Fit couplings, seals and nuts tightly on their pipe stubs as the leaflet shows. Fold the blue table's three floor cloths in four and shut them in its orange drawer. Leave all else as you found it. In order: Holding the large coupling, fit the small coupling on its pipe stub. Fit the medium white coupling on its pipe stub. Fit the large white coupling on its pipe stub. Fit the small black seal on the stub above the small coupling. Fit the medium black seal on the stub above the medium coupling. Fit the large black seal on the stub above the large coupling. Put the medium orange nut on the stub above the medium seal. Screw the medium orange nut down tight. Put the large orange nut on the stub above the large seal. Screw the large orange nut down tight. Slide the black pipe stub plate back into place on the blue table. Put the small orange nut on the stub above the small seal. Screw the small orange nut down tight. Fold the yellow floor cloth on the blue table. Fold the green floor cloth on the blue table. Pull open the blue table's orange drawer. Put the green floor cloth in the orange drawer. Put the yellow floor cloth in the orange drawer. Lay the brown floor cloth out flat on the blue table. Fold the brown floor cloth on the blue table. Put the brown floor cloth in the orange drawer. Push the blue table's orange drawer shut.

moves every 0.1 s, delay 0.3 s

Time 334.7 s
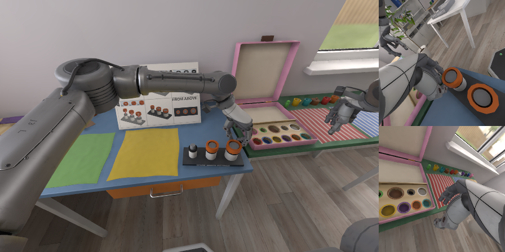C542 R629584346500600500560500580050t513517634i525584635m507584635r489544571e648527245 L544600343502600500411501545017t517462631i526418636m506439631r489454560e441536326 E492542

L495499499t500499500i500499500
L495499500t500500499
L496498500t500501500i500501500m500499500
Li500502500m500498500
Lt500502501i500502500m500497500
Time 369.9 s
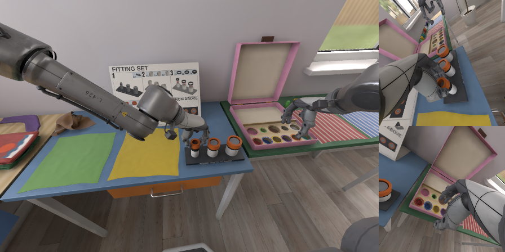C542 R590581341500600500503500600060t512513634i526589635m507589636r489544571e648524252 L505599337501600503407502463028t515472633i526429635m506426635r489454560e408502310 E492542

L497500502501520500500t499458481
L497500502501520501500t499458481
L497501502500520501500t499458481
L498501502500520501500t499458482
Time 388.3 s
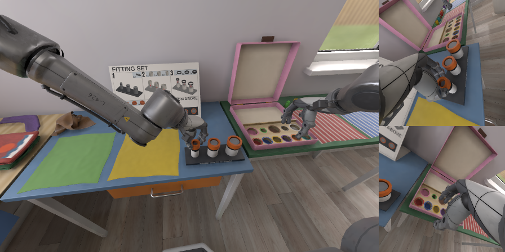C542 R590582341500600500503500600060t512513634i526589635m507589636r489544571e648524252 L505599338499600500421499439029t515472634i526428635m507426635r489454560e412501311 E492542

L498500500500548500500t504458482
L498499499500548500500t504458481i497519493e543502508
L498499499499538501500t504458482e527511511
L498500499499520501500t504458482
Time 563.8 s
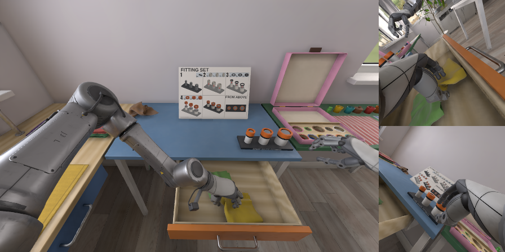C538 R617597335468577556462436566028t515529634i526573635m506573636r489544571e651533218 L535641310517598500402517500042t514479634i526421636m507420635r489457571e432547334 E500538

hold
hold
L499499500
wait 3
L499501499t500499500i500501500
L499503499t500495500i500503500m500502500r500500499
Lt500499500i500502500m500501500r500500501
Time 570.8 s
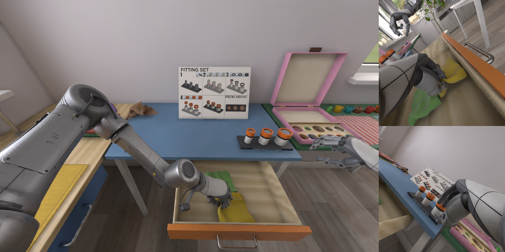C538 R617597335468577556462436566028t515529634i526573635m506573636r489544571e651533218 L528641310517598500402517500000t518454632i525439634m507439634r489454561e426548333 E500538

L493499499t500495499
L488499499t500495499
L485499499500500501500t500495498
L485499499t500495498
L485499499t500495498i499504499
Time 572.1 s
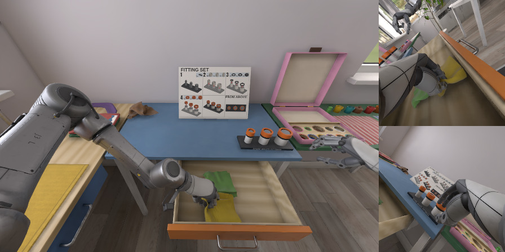C538 R617597335468577556462436566028t515529634i526573635m506573636r489544571e652533218 L515641310515599500401515500000t518454632i525440635m507439634r489454561e414546331 E500538

L486499499t500495498e492494497
L491499499t500495498e495496498
Lt500495498e500498500
L499500499t500495498
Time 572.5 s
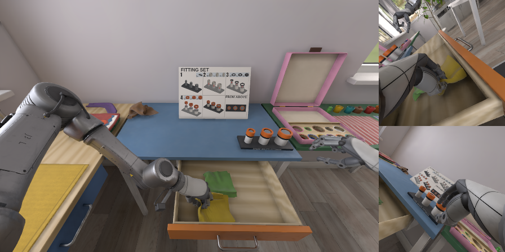C538 R617597335468577556462436566028t515529634i526573635m506573636r489544571e652533218 L509641310514599500401514500000t518454632i525440635m507439634r489454561e408545329 E500538

Lt500495498
Lt500495499
Lt500495499
L500499499500500501500t500496499
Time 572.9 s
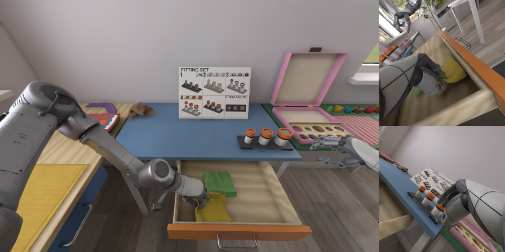C538 R617597335468577556462436566028t515529634i526573635m506573636r489544571e652533218 L507641310514599500401514500000t518454632i525440634m507439634r489454561e407544328 E500538

L500499499500500503500t499501500i499500500m500500501r500502504
L500499499500500504500t498508501i500496500m500496501r500501506
L500499500500500505500t498512502i500493501m500493502r500503508
L500499500500500505500t499508501i501496501m500496501r500501507
L500499499500500505500t499507501i500495501m500496501
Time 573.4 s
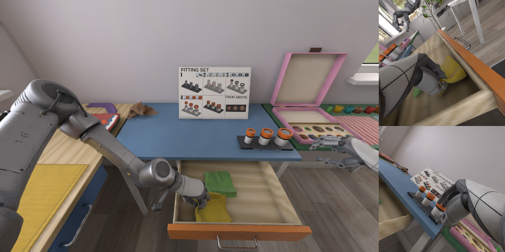C538 R617597335468577556462436566028t515529634i526573635m506573636r489544571e652533218 L507641310512599500401512500000t518455633i525439635m507439634r489454562e409543329 E500538

L499498499501500505500t499506500i500495500m500496500
L499497499501500505500m500496500
L499494499500500504500
L499490498
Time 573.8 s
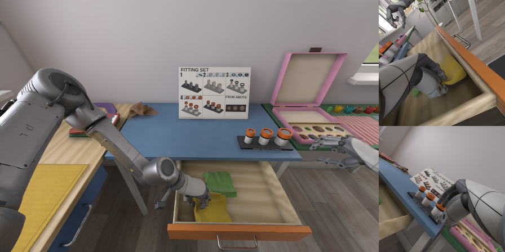C538 R617597335468577556462436566028t515529634i526573635m506573636r489544571e652533218 L507641310505600500400505500016t516465634i525433636m507433636r489456571e416536330 E500538

L499487498
L499487497
L499487497
L500487497
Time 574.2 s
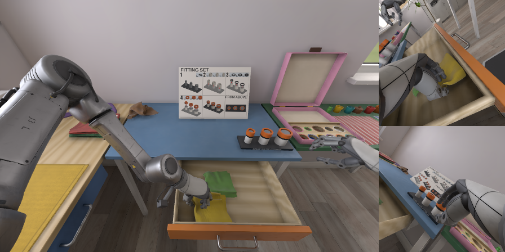C538 R617597335468577556462436566028t515529634i526573635m506573636r489544571e651533218 L506639310500600500400500500025t515470634i525429635m507429636r489456571e421529331 E500538

L500490498
L499495498
hold
hold
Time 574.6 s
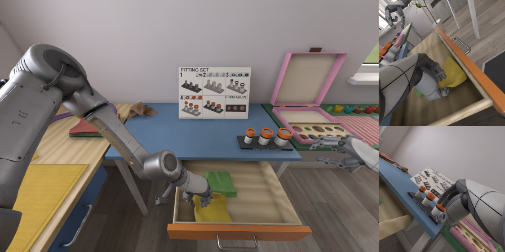C538 R617597335468577556462436566028t515529634i526573635m506573636r489544571e652533218 L506634309500600500400500500025t515470634i525429635m507429636r489456571e421524329 E500538

hold
L501500504t501496500i500504500m500504500
L501501508t501495500i500505500m500506500
L501502510t501495500i500505500
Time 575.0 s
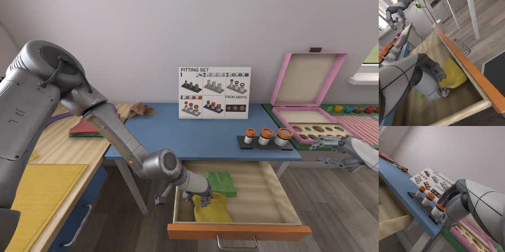C538 R617597335468577556462436566028t515529634i526573635m506573636r489544571e652533218 L506633309500600500400500500025t515470634i525429635m507429636r489456571e421523329 E500538

L501502510t500498500i500501500m500502500
L501500506t500494499i500503499m500503499r500500499
L500500501t500499500i500501500m500501500r500501500
L499504499t500498499i500502499m500502499
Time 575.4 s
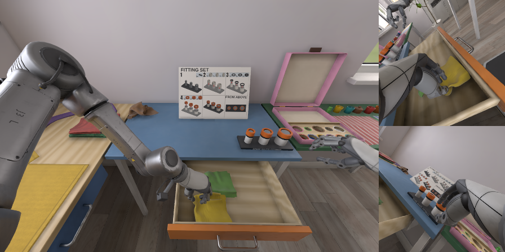C538 R617597335468577556462436566028t515529634i526573635m506573636r489544571e652533218 L507634312500600500400500500015t516465634i525434636m507435636r489456571e421524329 E500538

L497509499t500501500i500500501m500499500r500500501
L496511499
L496511499t500501501
L497510499
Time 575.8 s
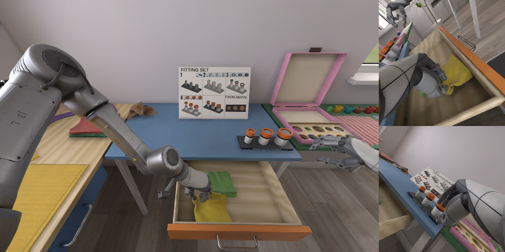C538 R617597335468577556462436566028t515529634i526573635m506573636r489544571e651533218 L507635313500600500400500500010t516462634i525436635m507436635r489457571e421525330 E500538

L497509499i500500499
L496508500
L495508500
L495508499
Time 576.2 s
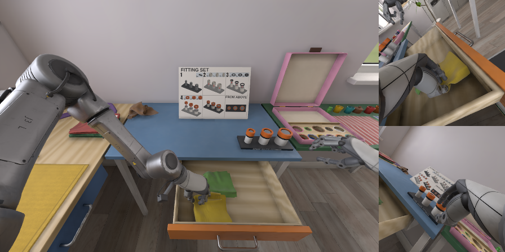C538 R617597335468577556462436566028t515529634i526573635m506573636r489544571e652533218 L506640313500600500400500500012t516463634i525435636m507435635r489457572e420530330 E500538

L496508499
hold
L499500499
L500491497
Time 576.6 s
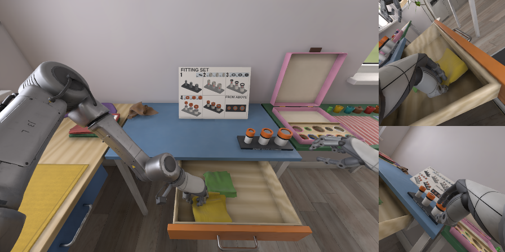C538 R617597335468577556462436566028t515529634i526573635m506573636r489544571e652533218 L505643313500600500400500500012t516463634i525435635m507435635r489457572e418534331 E500538

L500484495
L501481494
L501482493
L502486491
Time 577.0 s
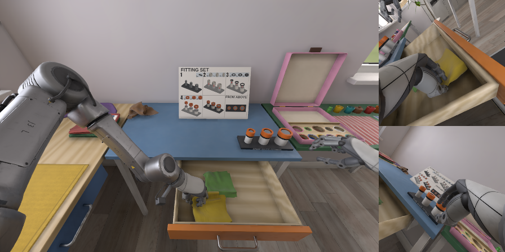C538 R617597335468577556462436566028t515529634i526573635m506573636r489544571e652533218 L504642312500600500400500500012t516463634i525435635m507435635r489457572e418534331 E500538

L502490487
L503495484
L503499482
L502504485e511504503
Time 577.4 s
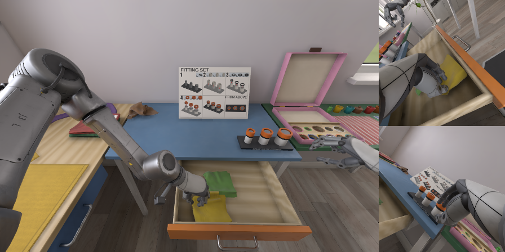C538 R617597335468577556462436566028t515529634i526573635m506573636r489544571e652533218 L505636310500600500400500500012t516463634i525435635m507435635r489457572e419527330 E500538

L500507488
L498509494
L497510497
L496512499
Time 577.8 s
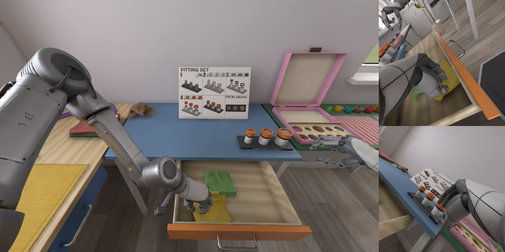C538 R617597335468577556462436566028t515529634i526573635m506573636r489544571e651533218 L506636303500600500400500500012t516463634i525435635m507435635r489457572e422526330 E500538

L496512499
L496512499
L496511499
L497507499
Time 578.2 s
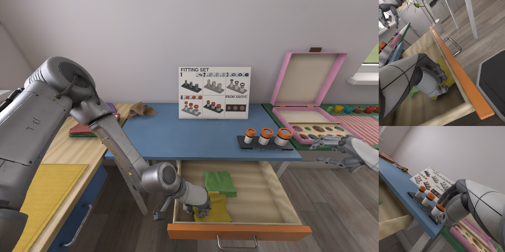C538 R617597335468577556462436566028t515529634i526573635m506573636r489544571e652533218 L505641302500600500400500500012t516463634i525435635m507435635r489457572e423531331 E500538

L498501499
L500492500
L500484501
L500481501
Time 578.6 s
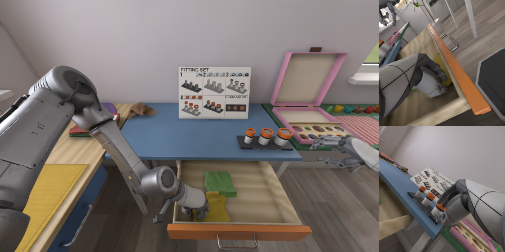C538 R617597335468577556462436566028t515529634i526573635m506573636r489544571e652533218 L504645302500600500400500500012t516463634i525435635m507435635r489457572e421536332 E500538

L500481501
L500481502
L499480503
L497476504
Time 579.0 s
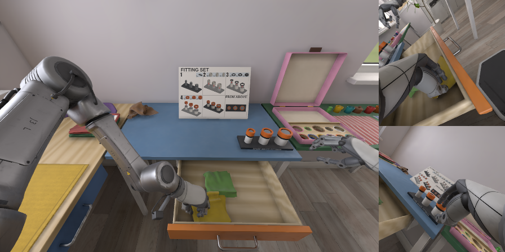C538 R617597335468577556462436566028t515529634i526573635m506573636r489544571e651533218 L505639303500600500400500500012t516463634i525435635m507435635r489457572e421531331 E500538

L495472507
L492469510
L490468511
L490467512
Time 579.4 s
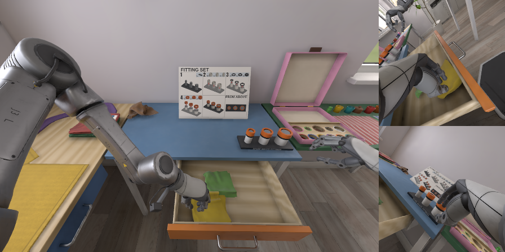C538 R617597335468577556462436566028t515529634i526573635m506573636r489544571e651533218 L504630305500600500400500500012t516463634i525435635m507435635r489457572e419522328 E500538

L490466512
L490466512
L490467512
L490467512
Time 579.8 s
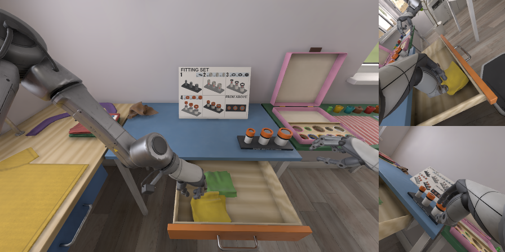C538 R617597335468577556462436566028t515529634i526573635m506573636r489544571e652533218 L501616310500600500400500500012t516463634i525435635m507435635r489457572e413509322 E500538

L491469511
L494480507
hold
L499499500
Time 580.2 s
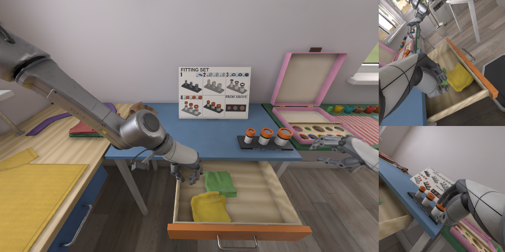C538 R617597335468577556462436566028t515529634i526573635m506573636r489544571e652533218 L497602315500600500400500500012t516463634i525435635m507435635r489457572e407497312 E500538

hold
hold
R499498498500500501500
R497497499499501503500
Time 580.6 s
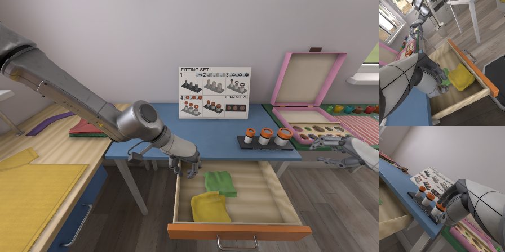C538 R617597335468577556462436566028t515529634i526573635m506573636r489544571e652533218 L496599316500600500400500500012t516463634i525435635m507435635r489457572e405493309 E500538

R495495499499501506500
R493493499498502509500
R492492499497503513500e501507498
R489490499496503517500e502512497
R487488499496503520500
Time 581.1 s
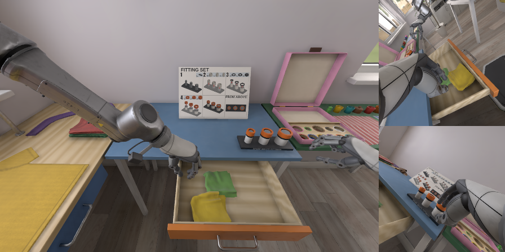C538 R616596335465576555465435567028t515529634i526573635m506573636r489544571e652533218 L496599316500600500400500500012t516463634i525435635m507435635r489457572e405493309 E500538

R485485499495503524500
R484483500494503528500e502515499
R483480501493503531500e502518499
R482478501493502534500e502519500
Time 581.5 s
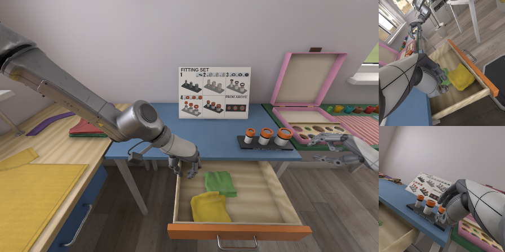C538 R611592335451569553484433572028t515529634i526573635m506573636r489544571e652537216 L496599316500600500400500500012t516463634i525435635m507435635r489457572e405493309 E500538

R482475502492501537500e503522501
R482472503491499540500e503526503 Le499502503
R482470504491497544500e502527506 Le499503502
R484470505490496547500e501530508
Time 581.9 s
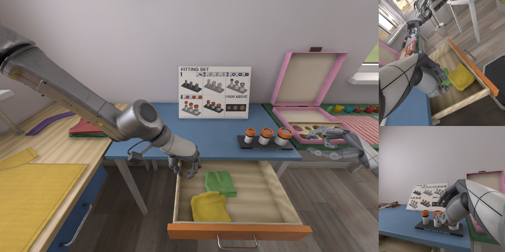C538 R604583336427547550515440579028t515529634i526573635m506573636r489544571e653542216 L496598316500600500400500500012t516463634i525435635m507435635r489457572e405492308 E500538

R485466506489494549500e501530511
R487467508488491551500
R488468510488488552500
R489469512488485554500
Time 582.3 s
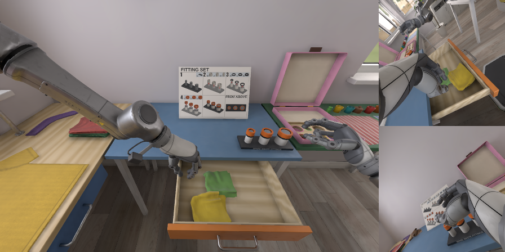C538 R596570338410501543541471586028t515529634i526573635m506573636r489544571e654553217 L496599316500600500400500500012t516463634i525435635m507435635r489457572e405493309 E500538

R489471514487482555500
R488474516485479556500e496530532
R486477519484476556500e495524537
R482480522484473555500e493524541
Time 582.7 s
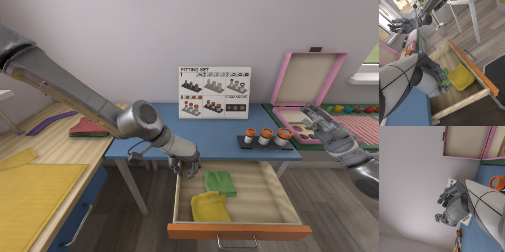C538 R592554342426442534530517594028t515529634i526573635m506573636r489544571e654566225 L496599316500600500400500500012t516463634i525435635m507435635r489457572e405493309 E500538

R477484525483471554500e491522545
R470487526481468553500e489517548
R462489527480466552500e487511551
R457491528478467548500e487502552
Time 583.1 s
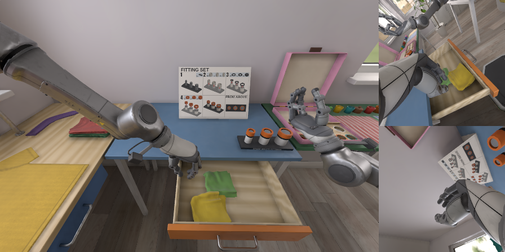C538 R589543350479409534471539587028t515529634i526573635m506573636r489544571e652578240 L496599316500600500400500500012t516463634i525435635m507435635r489457572e405493309 E500538

R455493530476470542500e487491552
R453496530473472537500e488484549
R449499527471472534500e487479546
R446502521470474532500e485476544
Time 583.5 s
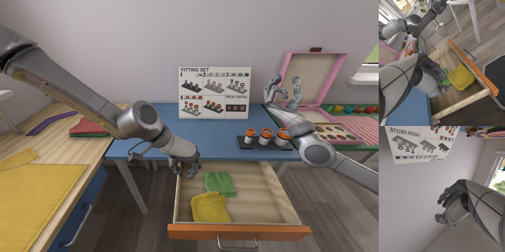C538 R576539364523424561415514550028t515529634i526573635m506573636r489544571e646584261 L496599316500600500400500500012t516463634i525435635m507435635r489457572e405493309 E500538

R444505516469476529500e485471541
R442507512468479526500e485468539
R443509507467481523500e482466537
R446511502467484520500e483465532
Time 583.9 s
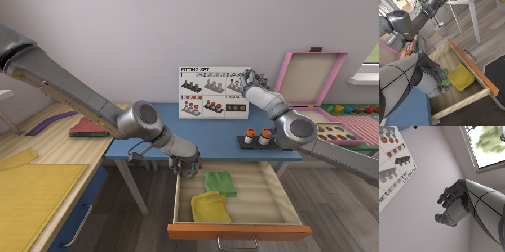C538 R556541377522469592404477515028t515529634i526573635m506573636r489544571e640576281 L496599316500600500400500500012t516463634i525435635m507435635r489457572e406493309 E500538

R450513497467486517500e484463527
R454514494468489515500e483461525
R460515491469492512500e484461520
R466515489470495510500e482463517
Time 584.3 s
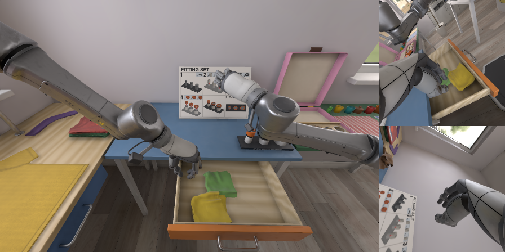C538 R531548381498518598414449508028t515529634i526573635m506573636r489544571e633563296 L496599316500600500400500500012t516463634i525435635m507435635r489457572e406493309 E500538

R471514488471498508500e483463515
R476515488473500507500e483463512
R481514488475502505500e485465509
R486512488477503504500e486468506
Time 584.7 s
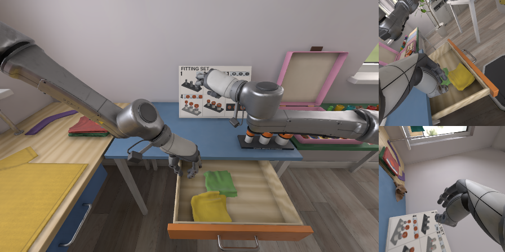C538 R513555378480557580423440523028t515529634i526573635m506573636r489544571e626547305 L496598316500600500400500500012t516463634i525435635m507435635r489457572e406492308 E500538

R490510488479504503500e487470504
R493510489482505502500e488473503
R495509491484506502500e489475502
R497507492486506501500e490478501
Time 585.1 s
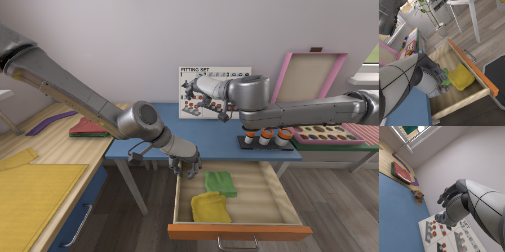C538 R505564372476580555429447546028t515529634i526573635m506573636r489544571e620533309 L496599316500600500400500500012t516463634i525435635m507435635r489457572e406493309 E500538

R498505493488505500500e492480500
R499504494491504500500e492484500
R500503495493504500500e494488500
R500502496495503500500e495491500
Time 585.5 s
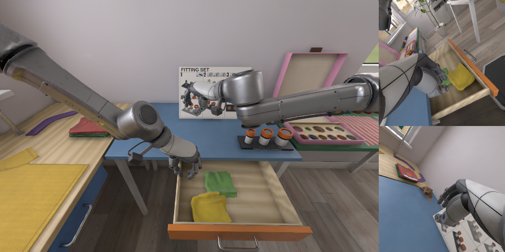C538 R503568368477590536435458563028t515529634i526573635m506573636r489544571e616523310 L496599316500600500400500500012t516463634i525435635m507435635r489457572e406493309 E500538

R500500497497502500500
R500500498
hold
hold
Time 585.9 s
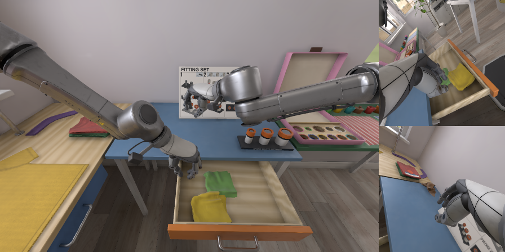C538 R502570366478594527439465571028t515529634i526573635m506573636r489544571e614517309 L496599316500600500400500500012t516463634i525435635m507435635r489457572e406493309 E500538

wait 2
R492502502499499499500t499497500i500503500m500503499 L485496510501496498500t500503500i500497500m500497500
R485505505498499499500t499495500i500505500m500505499 L469492521501491497500t499506500i500494500m500494500
R480507506498498498500m500504500 L460491526501489496500t499509500i500491500m500491500
R480506505498498498500 L461491525501489497500t498510499i500490500m500490500
